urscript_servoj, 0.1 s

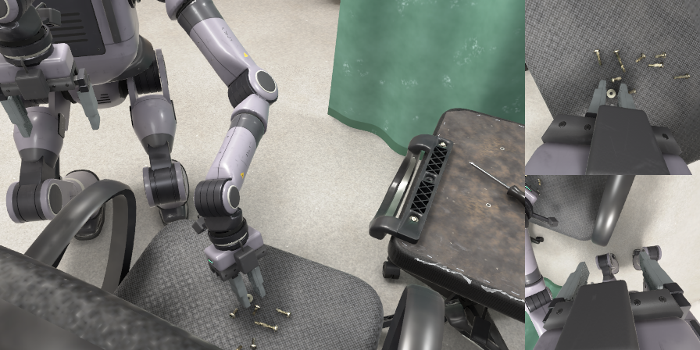R joints 108 -3 -87 75 -73 96 -100, 398 65 782, 0 0 -100, 0 -100 0, 94. L joints 43 32 -45 73 29 -75 54, 589 334 489, 40 19 -90, 45 -89 1, 24. Torso joints 80. Camera 974 285 1224, -67 12 -73, 18 98 0
servoj([1.8840, -0.0601, -1.5141, 1.3153, -1.2761, 1.6824, -1.7397]) # right
rq_move(0) # right
servoj([0.7583, 0.5671, -0.7849, 1.2759, 0.5056, -1.3097, 0.9428]) # left
rq_move(190) # left
set_torso([0.080])

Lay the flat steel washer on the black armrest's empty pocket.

servoj([0.7484, 0.5526, -0.7890, 1.2436, 0.4930, -1.2819, 0.9474]) # left
